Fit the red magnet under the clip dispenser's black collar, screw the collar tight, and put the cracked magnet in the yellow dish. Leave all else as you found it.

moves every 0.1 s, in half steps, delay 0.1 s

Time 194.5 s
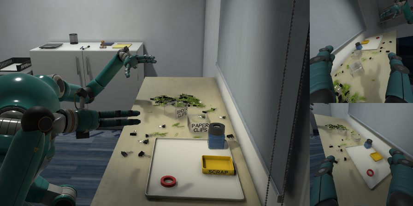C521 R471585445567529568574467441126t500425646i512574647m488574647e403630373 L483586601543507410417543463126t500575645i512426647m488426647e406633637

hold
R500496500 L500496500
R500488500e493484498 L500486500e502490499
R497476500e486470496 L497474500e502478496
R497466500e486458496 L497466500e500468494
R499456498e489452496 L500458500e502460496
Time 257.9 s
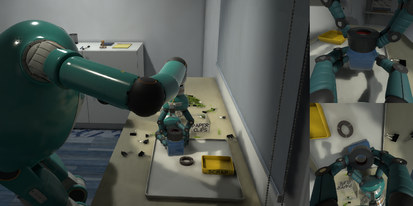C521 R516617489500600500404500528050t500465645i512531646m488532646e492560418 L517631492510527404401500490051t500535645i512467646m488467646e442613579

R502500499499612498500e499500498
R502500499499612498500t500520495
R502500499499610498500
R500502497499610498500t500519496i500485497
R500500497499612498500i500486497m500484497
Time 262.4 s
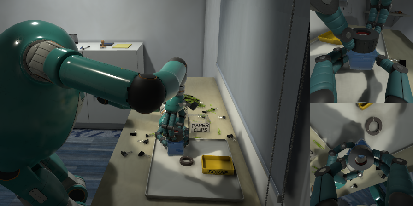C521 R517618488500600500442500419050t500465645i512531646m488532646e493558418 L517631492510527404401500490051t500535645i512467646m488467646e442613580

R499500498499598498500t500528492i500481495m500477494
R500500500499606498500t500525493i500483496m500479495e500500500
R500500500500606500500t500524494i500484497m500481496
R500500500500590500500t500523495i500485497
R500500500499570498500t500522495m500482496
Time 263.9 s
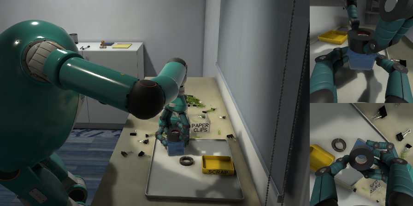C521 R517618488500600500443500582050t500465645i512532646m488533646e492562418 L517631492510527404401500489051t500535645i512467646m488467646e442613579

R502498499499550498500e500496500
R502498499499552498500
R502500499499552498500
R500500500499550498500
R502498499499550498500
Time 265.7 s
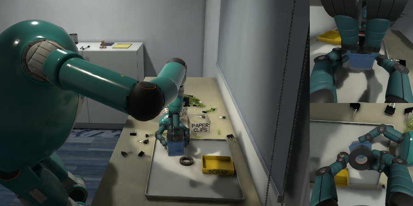C521 R516618489500600500500500600050t500465645i512531646m488533646e492563418 L517631492510527404400500490057t500538645i512464647m488464646e443612579

L496490542t500510500i500489500m500489500
L494476565506500500500
L494458573511500501500
L494440558520502502500
R500496500 L496432535523502502500
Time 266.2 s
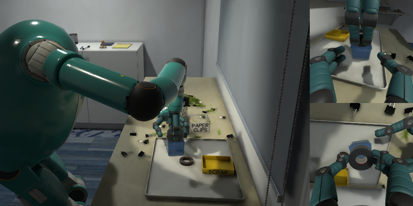C521 R517618489500600500500500600050t500465645i512531646m488533646e492563418 L515625505510531405401500490078t500548645i512453647m488453646e441613589

R503478500 L497444518520500502500
R507458502500502500500 L499464511514500501500
R524444506500506500500 L500480506
R547442513500510500500
R575466521500512500500
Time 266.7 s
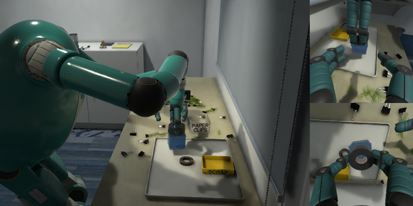C521 R519610489500600500502500600050t500465645i512531646m488533646e493559420 L515613511509545411401500490079t500548645i512452647m488452646e446606598

R596494524500512500500
R596516524500512500500
R589528522499512498500
R575534518499510498500
R563534515499508498500
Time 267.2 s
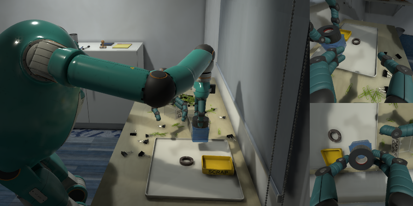C521 R542609496499600500514500599050t500465645i512531646m488533646e500560434 L515613511509545411401500490079t500548645i512452647m488452646e446606598

R550530513500506497500
R536526509500506497500
R522522505500506497500
R511516504t500515497i500490498m500487497
Rt500505499i500496499m500495499
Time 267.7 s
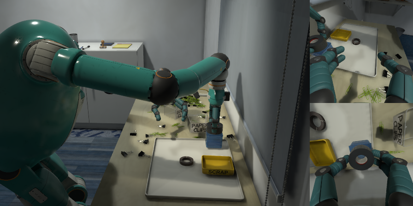C521 R554617499500600500520500598050t500465645i512531646m488533646e503563445 L515613511509545411401500490079t500548645i512452647m488452646e446606598

R500502500t500499500i500501500m500501500
Rt500498500i500502500m500502500
Rt500498500i500503500m500503500
Rt500497500i500504500m500504500
Rt500494500i500507500m500506500
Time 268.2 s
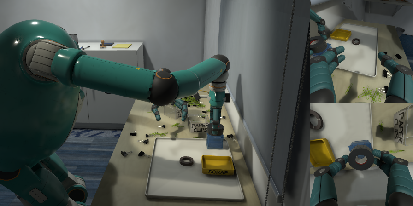C521 R554618499501600500520500598055t500462645i512533646m488535646e503563445 L515613511509545411401500490079t500548645i512452647m488452646e446606598

Rt500496500
Rt500498500i500504501
Ri500502501
R500484500
R500466500t500503500i500497500m500497500
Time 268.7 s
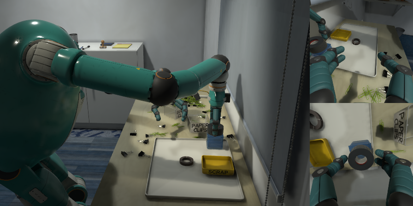C521 R554618499501600500520500598066t500458645i512541647m488540646e503563445 L515613511509545411401500490079t500548645i512452647m488452646e446606598

R496456495t500506500i500496500m500496500
R487460488t500502500i500498500m500498500e499476480
R465472467t500506500i500495500m500495500
R441484445t500501500i500499500m500499500
R428504430
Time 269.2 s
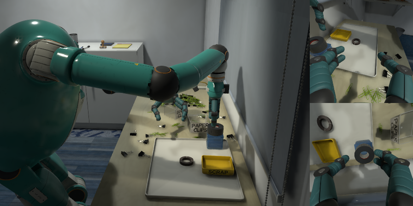C521 R551609496501600500520499598058t500462645i512537647m488537646e502559439 L515613511509545411401500490079t500548645i512452647m488452646e445606598

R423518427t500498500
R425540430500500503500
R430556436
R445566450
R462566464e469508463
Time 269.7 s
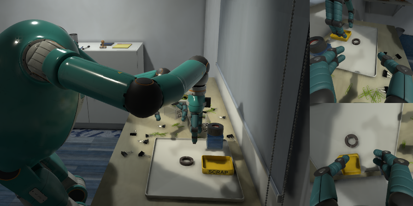C521 R530618475501600500520500598058t500462645i512537647m488536646e487561412 L515613511509545411401500490079t500548645i512452647m488452646e445606598

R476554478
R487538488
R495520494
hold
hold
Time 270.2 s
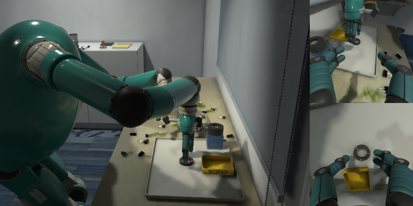C521 R525629470500600500520500598058t500462645i512537647m488536646e485562409 L515613511509545411401500490079t500548645i512452647m488452646e446606598

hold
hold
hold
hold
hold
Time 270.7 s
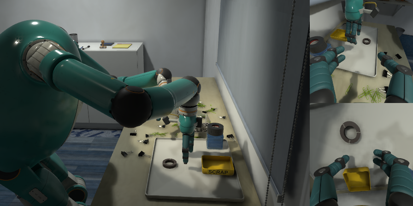C521 R525629470500600500520500598058t500462645i512537647m488536646e485562409 L515613511509545411401500490079t500548645i512452647m488452646e446606598

R483496499
R464494494
R447496490
R440500488
R450502490
R468504493
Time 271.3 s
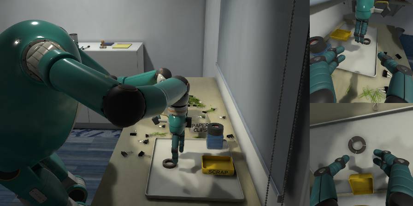C521 R515628468501600500520500598058t500462645i512537647m488537646e480559403 L515613511509545411401500490079t500548645i512452647m488452646e446606598

R485504497
hold
hold
hold
R500514497
R500524497
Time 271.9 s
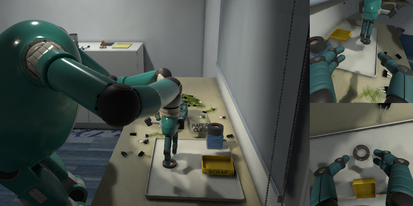C521 R511629467500600500520500598058t500462645i512537647m488537646e478558402 L515613511509545411401500490079t500548645i512452647m488452646e446606598

R500526497
R499520498t500504500i500496500m500496500
R500512500t500512500i500488500m500488500
R500506500t500512500i500488500
R500506497t500501500i500498500m500499500
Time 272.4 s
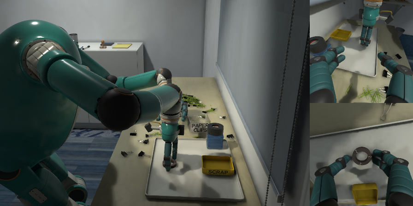C521 R511634467500600500520500598050t500466646i512535647m488533646e478561402 L515613511509545411401500490079t500548645i512452647m488452646e446606598

Rt500501499i500496499m500500499
Rt500506498i500493499m500496499
Rt500509497i500490498m500493498
Rt500508498
Rt500508498i500489498m500491498
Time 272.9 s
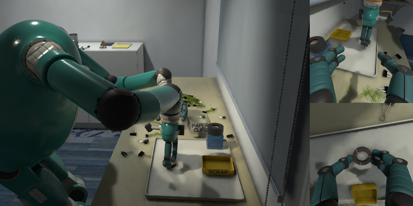C521 R511634468500600501520499598041t500472644i512532646m488529646e478561402 L515613511509545411401500490079t500548645i512452647m488452646e446607598

R502500496498504501500i500491499m500490499
R510486494498514501500
R528468492497528500500t500509498
R561460488499546498500i500493499m500492498
R591462484500558500500
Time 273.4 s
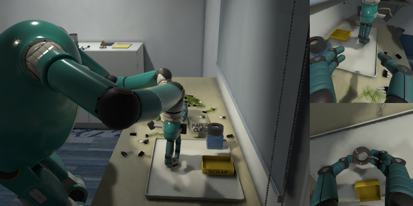C521 R514631466500600500531500595040t500472645i512529646m488528646e479560402 L515613511509545411401500490079t500548645i512452647m488452646e446607598

R608474480500560500500
R610484481499558498500
R595494483499550498500
R578502487499540498500e528508536
R555508491499528498500e522504529
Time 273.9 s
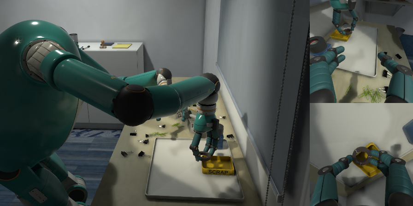C521 R540624462500600500575500567040t500472645i512529646m488528646e486562411 L515613511509545411401500490079t500548645i512452647m488452646e446606598

R535508494499518498500
R515506496499510498500
hold
hold
R500500500
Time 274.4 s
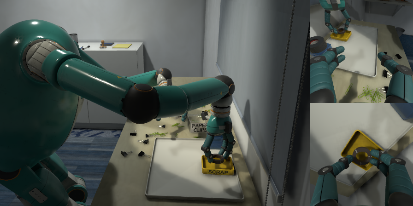C521 R549626460500600500584500554040t500472645i512529646m488528646e490563415 L515613511509545411401500490079t500548645i512452647m488452646e445606598

R500502500
R499516498
R496528498
R496528498
R499522498t500507499i500495499m500494499
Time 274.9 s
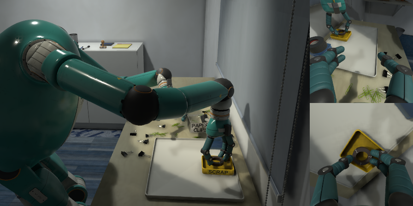C521 R548629460500600500584500554040t500472645i512529646m488528646e489564415 L515613511509545411401500490079t500548645i512452647m488452646e445606598

R500512500t500502500i500498500m500498500
R501504502500498500500t500499500i500501500m500501500
Rt500498500i500502500m500502500
Ri500503500m500502500
Ri500502500
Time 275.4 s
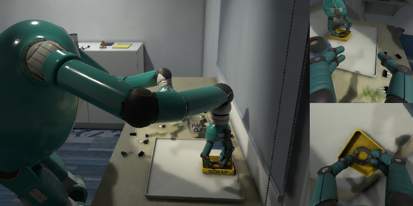C521 R548632460500600500584500555043t500470645i512530647m488529647e489566416 L515613511509545411401500490079t500548645i512452647m488452646e446606598

Rt500499500i500501500m500502500
Rt500498500
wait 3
R500496500
R500480500
R497458500
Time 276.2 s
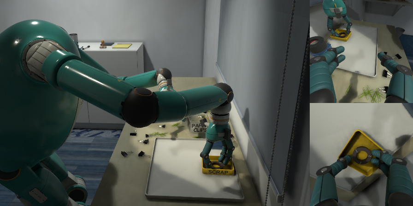C521 R548631460500600500584500555047t500468645i512532647m488531646e489566416 L515613511509545411401500490079t500548645i512452647m488452646e446606598

R489430499501500492500
R479410500500500482500t500495500i500504500m500505500
R460404499501500476500t500487500i500512500m500513500
R448408500501500473500t500484500i500515500m500516500
R443422501501500473500i500512500
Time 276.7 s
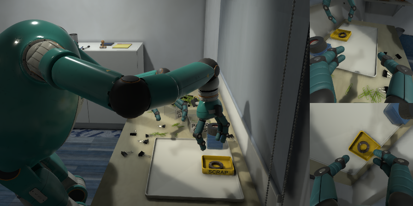C521 R542610460515599500583487555063t500459645i512539647m488539647e484556407 L515613511509545411401500490079t500548645i512452647m488452646e445606598

R445440499501500476500
R456466500499500480500
R469484500500500484500
R484494500
hold
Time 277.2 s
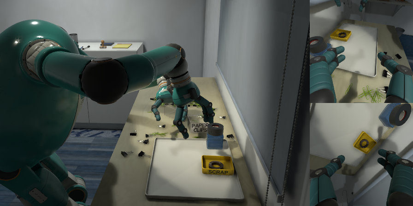C521 R531598460535594500578471555080t500451645i512548647m488548647e473543396 L515613511509545411401500490079t500548645i512452647m488452646e445606598

hold
hold
hold
hold
hold
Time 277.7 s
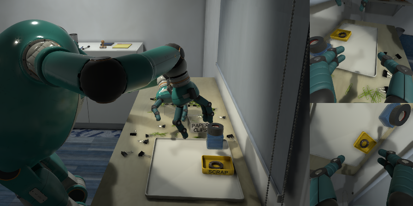C521 R531598460534594500579471555080t500451645i512548647m488548647e472542396 L515613511509545411401500490079t500548645i512452647m488452646e445606598

hold
hold
hold
hold
hold
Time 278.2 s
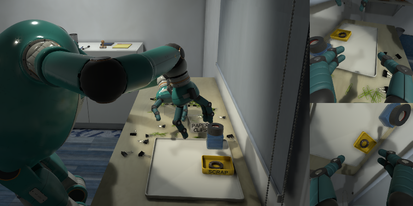C521 R531598460534594500579471555080t500451645i512548647m488548647e472542396 L515613511509545411401500490079t500548645i512452647m488452646e446606598

done
